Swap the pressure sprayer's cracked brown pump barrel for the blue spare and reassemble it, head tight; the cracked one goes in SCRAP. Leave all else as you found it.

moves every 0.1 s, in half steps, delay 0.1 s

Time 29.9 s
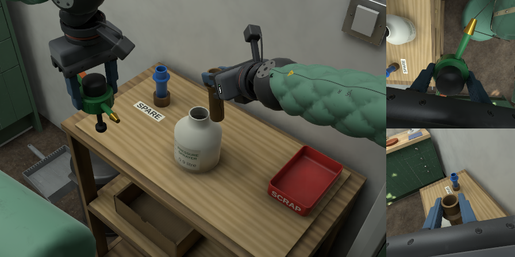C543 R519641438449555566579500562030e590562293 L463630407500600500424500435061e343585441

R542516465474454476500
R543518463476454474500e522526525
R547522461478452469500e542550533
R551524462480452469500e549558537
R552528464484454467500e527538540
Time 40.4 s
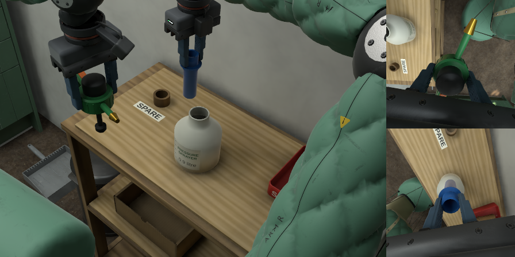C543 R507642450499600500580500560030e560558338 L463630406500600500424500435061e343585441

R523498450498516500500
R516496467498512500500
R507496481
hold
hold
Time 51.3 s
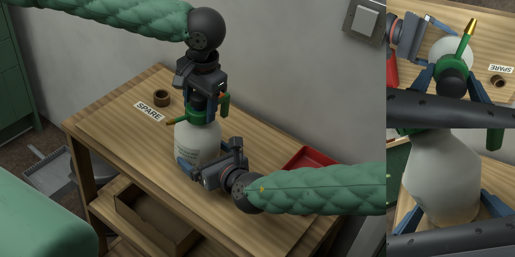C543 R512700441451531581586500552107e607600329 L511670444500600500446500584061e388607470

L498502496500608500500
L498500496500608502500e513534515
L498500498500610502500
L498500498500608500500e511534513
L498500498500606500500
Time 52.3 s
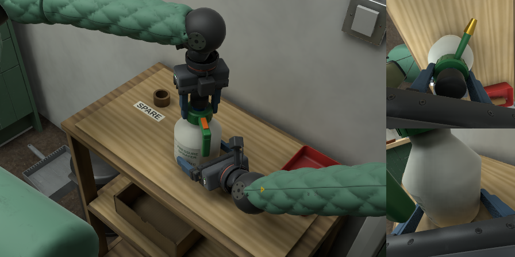C543 R512700441451531581586500552107e607601329 L511671444500600500599500511061e389623476

L498498498500608502500
L500498498500606502500e515528509
L500498498500606502500
L500498498500606502500e513528509
L500498498500606502500
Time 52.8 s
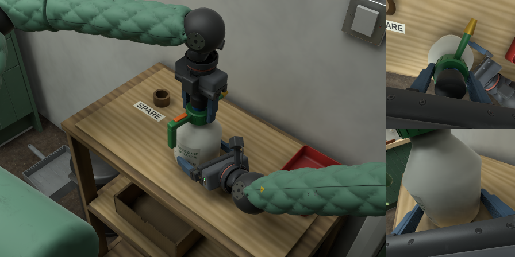C543 R512700441451531581586501551107e607601329 L511671444500600500561500421061e390629477

L500496496500606502500e515526507
L500496496500600502500
L500496496500562502500
hold
hold
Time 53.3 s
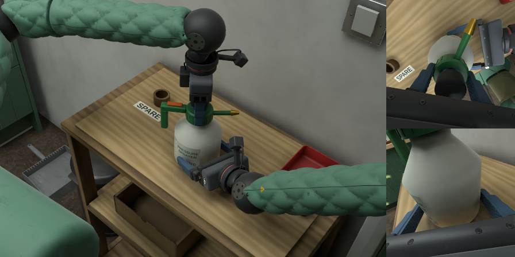C543 R512700441451531581586501551107e607600329 L511671444500600500498500400061e392634479

hold
L500498498500500500519
hold
hold
L500496496
L502478496500492500500e506492500
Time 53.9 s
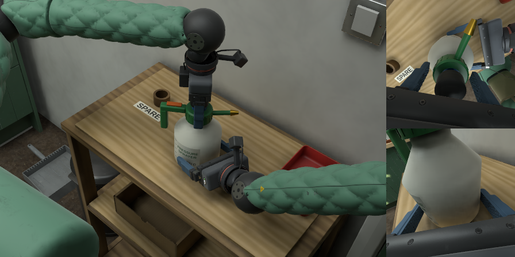C543 R512700441451532581586500552107e607600329 L511671444500600500498500400080e392634479

L502448496500476500500e508474495
R500496496502500500500 L502444496500452500500e510468493
L500470496500424500500e506476494
R500496498 L500490498500406500500e502480494
L500498498500400500500e502480494
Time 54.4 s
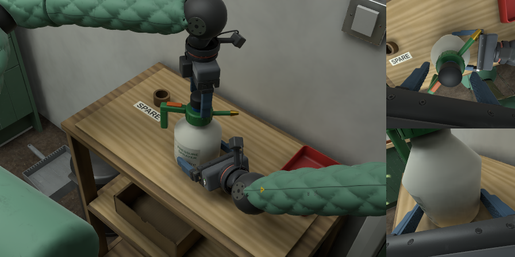C543 R512700441451531581586500552107e607600329 L511663443500600500543500410080e391626476

L500498498500400500500
L500496498500398502500e504482496
L500496496500398502500
L502496496502398500500e504478494
L502498498502400500500
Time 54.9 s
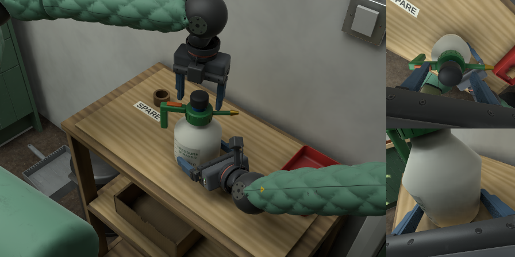C543 R512700441451531581586500552107e607600329 L511663443500600500599500484080e390619474

L500496496500400500500e501478492
L500498496500400500500
L500496498500398500500e503476492
L500496498500398500500
L500496496502400500500e505476492
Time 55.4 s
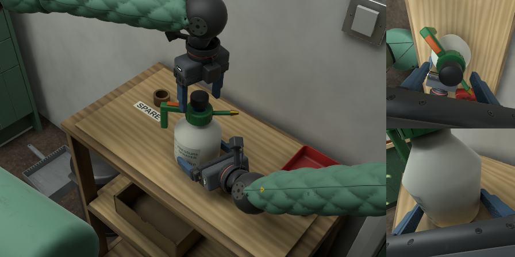C543 R512700441451531581586500552107e607600329 L511662444500600500569500572080e388611472

L500510496500414500500
L502528496500440500500e508498499
L500540498500458500500e510508503
L500534498500462500500e510508503
L500520498500472500500
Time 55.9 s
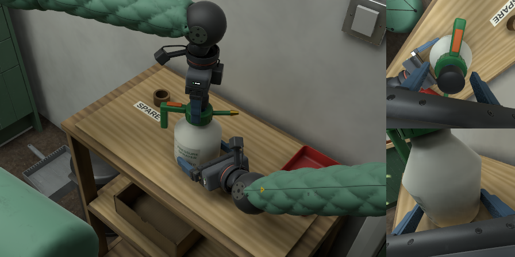C543 R512700441451531581586500552107e607600329 L511669444500600500512500599080e388609470

L502506496500486500500
hold
hold
L500496498502502500460
L500496498502502500460
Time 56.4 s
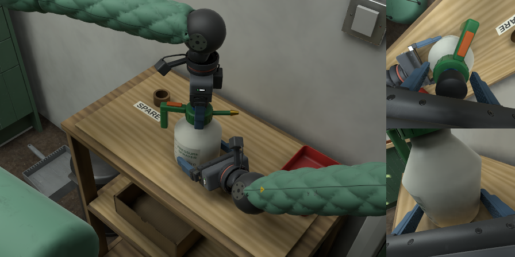C543 R512700441451531581586500552107e607600329 L511671444500600500502500600080e388609470

L500496496500500500460
L500496496500500500460
L500498496500500500490
L500498498500500500490
L500498498500524500490
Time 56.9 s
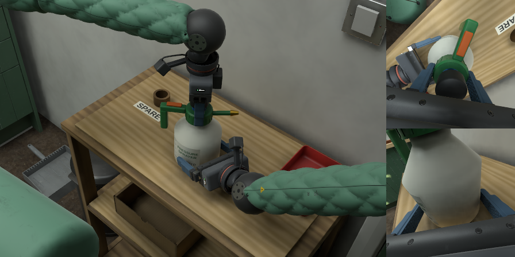C543 R512700441451531581586500552107e607600329 L511671444500600500503500600061e388609470

L500498496500564500500e511524511
L500498496500592500500
L500498496500602502500e513532513
L500498498500604502500
L500498498500602500500e509534513
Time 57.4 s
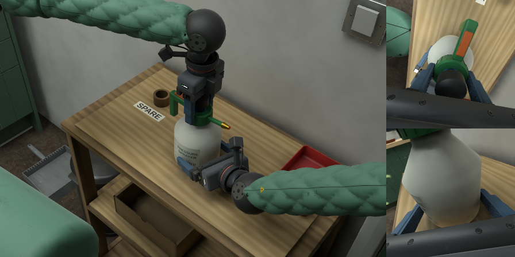C543 R512700441451531581586500552107e607600329 L511671443500600500574500567061e389616473

L500498498498604500500
L500498496500604500500e511530511
L500498496500604500500
L500498496500600500500e513528509
L500498498500602500500
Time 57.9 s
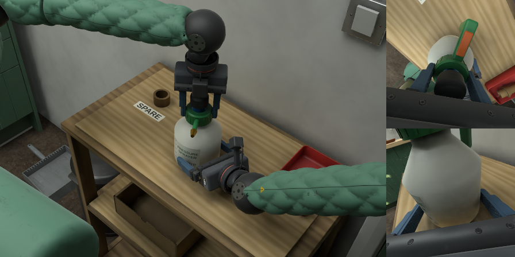C543 R512700441451531581586500551107e607600329 L511671444500600500597500476061e389623476

L500498496500604500500e511530509
L500498496500602502500
L502498496500602502500e513528509
L502498498498602502500e511524507
L500498496498604500500
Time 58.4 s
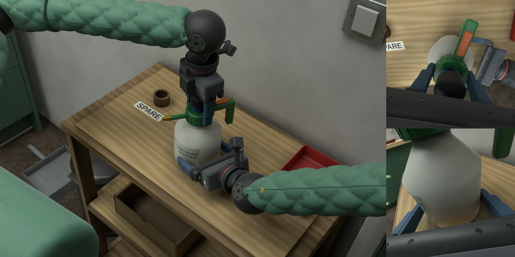C543 R512700441451531581586501551107e607600329 L511672444500600500534500406061e391629477

L500498496500580500500e510520505
L500498496500538500500
hold
hold
hold
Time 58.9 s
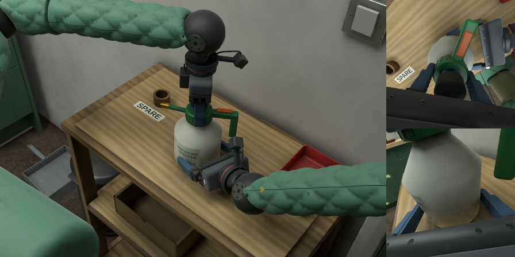C543 R512700441451531581586500552107e607600329 L511672444500600500497500400061e391631478

L500498496500500500519
hold
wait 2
L500496498
hold
L500478498500490502500
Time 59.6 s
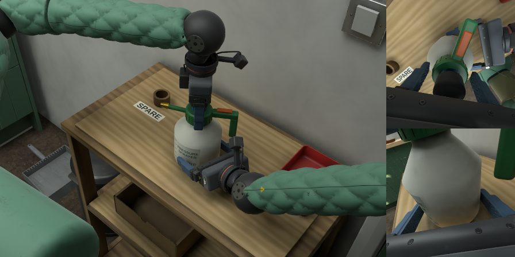C543 R512700441451531581586500552107e607600329 L511672443500600500497500400080e391631478

L500448496500476502500
L500444496500450500500
L500468496500418498500e500476494
L500490498500400500500e498476494
L500496498500396500500e500478494
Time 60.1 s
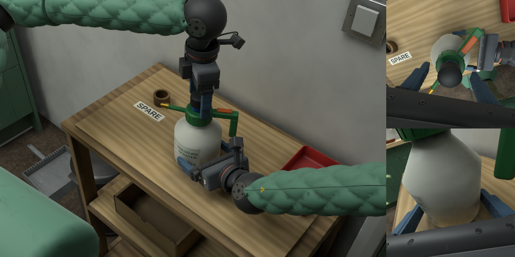C543 R512700441451531581586500552107e607600329 L511663443500600500544500410080e390624476

L502498498500394500500
L502498496500392500500e504480494
L500496496502394502500
L500496496502394502500e503474492
L500496498500396500500
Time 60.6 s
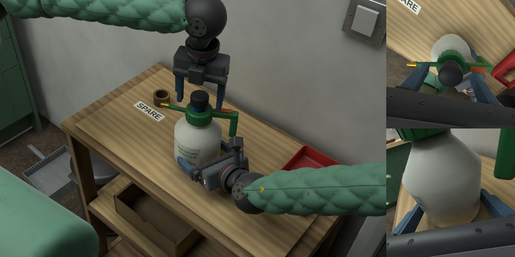C543 R512700441451531581586500552107e607600329 L511663443499600500600501490080e389616473

L500496498500392500500e501476492
L500498498500394500500
L502496496502396500500e503476492
L500498496500394500500e505470488
L500496496500394500500
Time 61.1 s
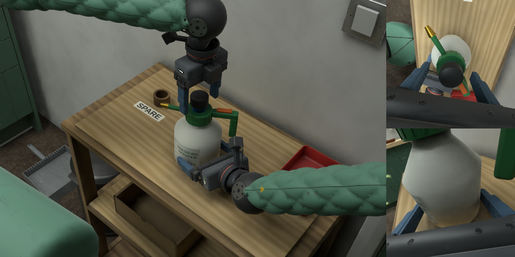C543 R512700441451531581586500552107e607600329 L511663443500600500560500580080e388608470

L500496498500394500500e507476489
L502496498500394500500e507470487
L502496496502394500500
L500498496502394500500e509470485
L500498498500394500500
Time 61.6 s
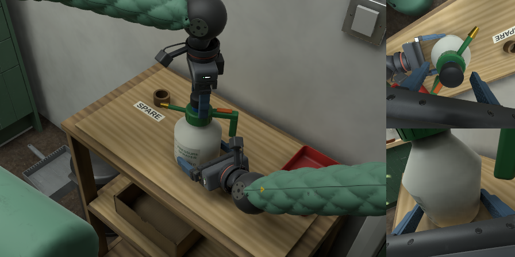C543 R512700441451531581586500552107e607600329 L511663443500600500464500593080e387598465

L500494498500396500500e509468483
L500496498500394500500
L500496496500394500500e511464479
L500498496500394500500
L500496498502394500500e514462477
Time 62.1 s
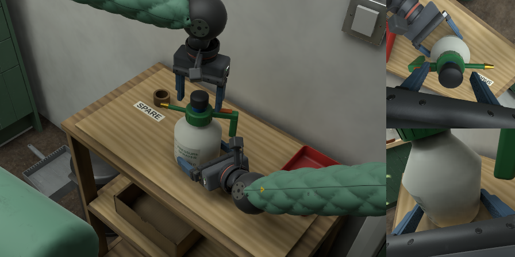C543 R512700441451531581586500552107e607600329 L511663443500600500402500518080e387588459

L502496496500396500500
L502496496500394500500e516458473
L500508498500414500500
L500528498502448500500
L500538498500472500500
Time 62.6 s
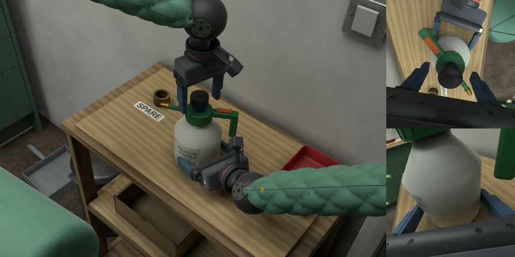C543 R512700441451531581586500552107e607600329 L511665443500600500424500435080e389579453

L498534498500480500500
L500520496502486500500e518500503
L500506496e516500501
L500496496500498500500e512504503
L500496498
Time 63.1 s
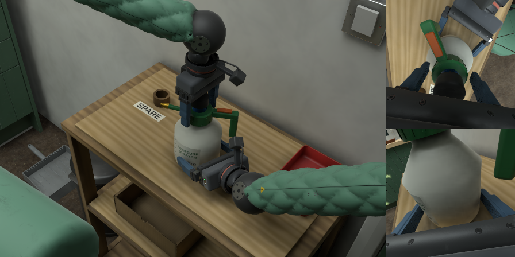C543 R512700441451531581586500552107e607600329 L511672443500600500434500425080e390578453

L500498498500500500460
L500498498500502500460
L500496498500502500460
L500496498500500500460
L500498496500500500460
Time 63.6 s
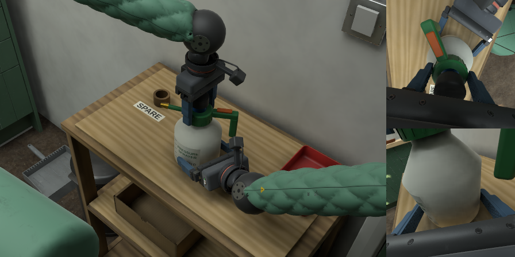C543 R512700441451531581586500552107e607601329 L511672444500600500434500425061e390578453

L500498496500500500490
L500498496500522500490
L500498496500562500490e506534526
L500500498500590500500
L500500498500600500500e503550536
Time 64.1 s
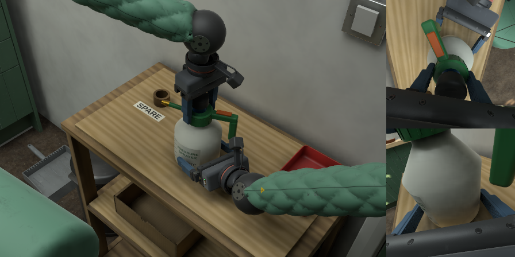C543 R512700441451531582586500552107e607600329 L511672443500600500414500449061e390584457

L498500498498598500500
L500502496500600500500e504548532
L500502496498600500500
L500502496498600500500e506546528
L500504496498598500500
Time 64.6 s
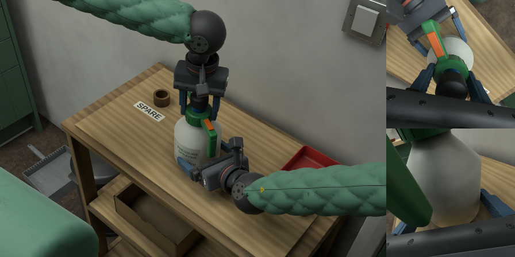C543 R512700441451531581586500551107e607600329 L511672444499600501408499540061e388595463

L500504496498600500500e506542524
L500504496498598500500
L500504496498600500500e508542524
L498506496498598500500
L498506496498598500500e507540520
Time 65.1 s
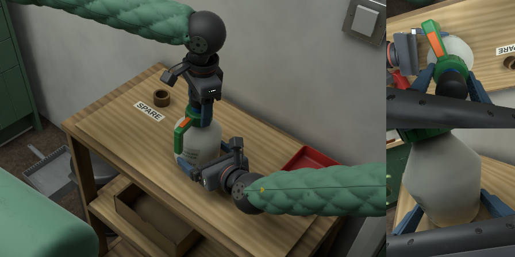C543 R512700441451531581586500552107e607600329 L511672444500600501480499598061e388604468

L500506496498596500500
L500508496498598502500e511538517
L498508496498598502500e509536515
L498508496498600502500e511538515
L498508496498600502500e511538515
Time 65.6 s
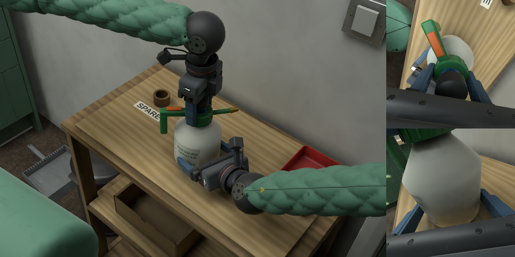C543 R512700441451531581586500552107e607601329 L511672444501600501567499574061e388612472

L498510496498600502500e511536515
L500510496498586502500e513532513
L500510496498560502500e513526511
L498510496498538502500
L498510496500524502500
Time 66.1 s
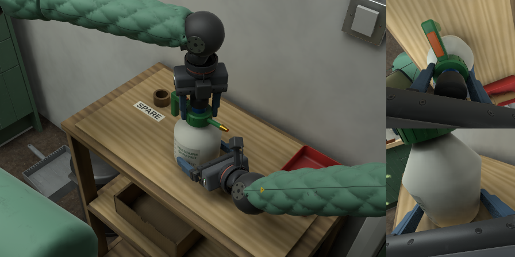C543 R512700441451531581586500552107e608601329 L511672444501600500600499509061e388617474

L498510496500516502500
L500510496500512502500
L500510496500512502500
L500510496500514502500
L500510496500514502500
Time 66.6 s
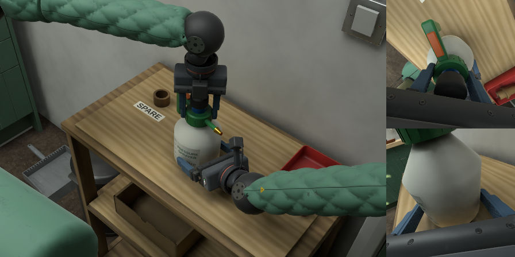C543 R512700441451531581586500552107e607601329 L511672444501600500600499493061e389619474

L498510496500512502500
L498510496500514502500
L498510496500518502500
L498510496500518502500e510504501
L498510496500514502500e510504501
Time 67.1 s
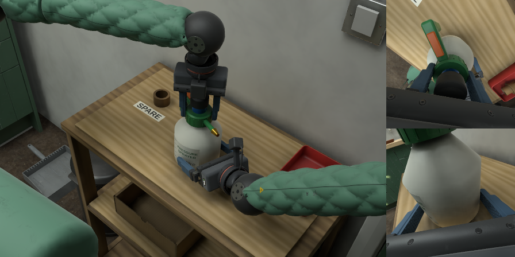C543 R513700441452531582587500550106e607599330 L511672444501600500599499483061e389619474

L498510496500512502500
hold
R500498498500500500500 L500498498500500500500
hold
hold
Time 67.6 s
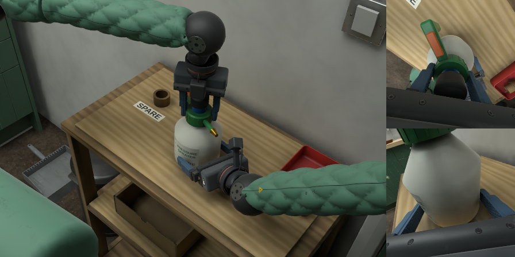C543 R513700441453531583587500549106e606599330 L511672444500600500598500481061e389619474

hold
hold
R500498496500500500510 L500498496500498500519
R502496494 L500494496
R509492479e528526474 L500476496
R519482463e548540444 L500452496
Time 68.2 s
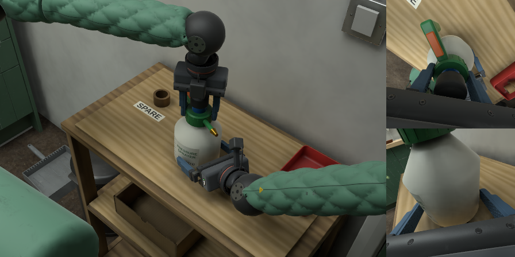C543 R513700439453532582587500549110e608600327 L511671444500600500598500481080e389618474

R532468444e560544412 L502428494
R537456431e554530392 L502410496
R537446429e534504389 L500402496
R534436437e521488394 L498404498
R525436450e513488407 L498414498
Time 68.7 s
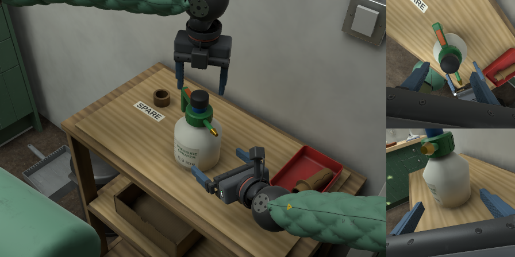C543 R523688423453531583587500549110e618601299 L511648443500600500598500482080e389609470

R519440463e507490423 L500426498
R512454475e504494448 L500446500
R507466485e504500470 L498462500
R504482494e505506488 L498482498
Re504510502 L498494498
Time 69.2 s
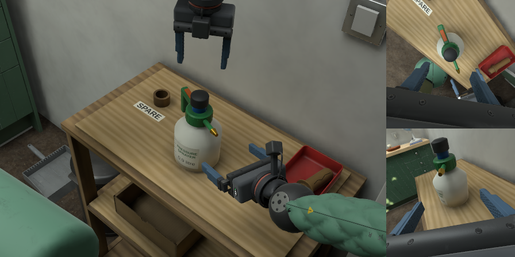C543 R527677417453531583587501549110e618597284 L511635443500600500598500482080e390603468

hold
hold
hold
hold
R496498496 L498498498
hold
